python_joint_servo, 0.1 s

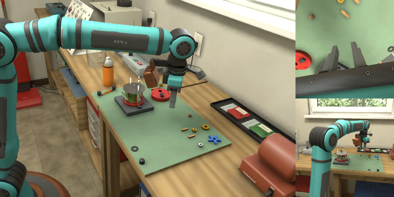R joints 39 6 88 0 86 -162, 572 -417 122, 0 1 -100, -84 -54 0, 29. Camera -95 -883 621, 64 57 -52, 69 -72 6
arm.servo_j([0.686, 0.105, 1.543, 0.006, 1.494, -2.829])
arm.gripper.move(0.029)

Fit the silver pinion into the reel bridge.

arm.servo_j([0.784, 0.191, 1.499, -0.001, 1.446, -2.861])
